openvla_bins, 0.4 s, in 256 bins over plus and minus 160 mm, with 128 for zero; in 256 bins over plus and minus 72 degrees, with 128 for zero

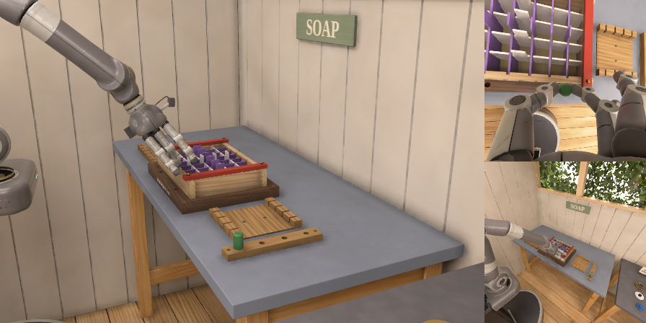R -196 -5 1464, 52 80 30, 39 9 -92, 18, tips 0 -22 175, 30 95 176, 0 19 177, -30 105 172. Base. Camera 575, -2 -95 -31

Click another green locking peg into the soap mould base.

125 152 140 128 128 128 5 128 128 128 128 128 128 128 128 128 128 128 128 128 128 128
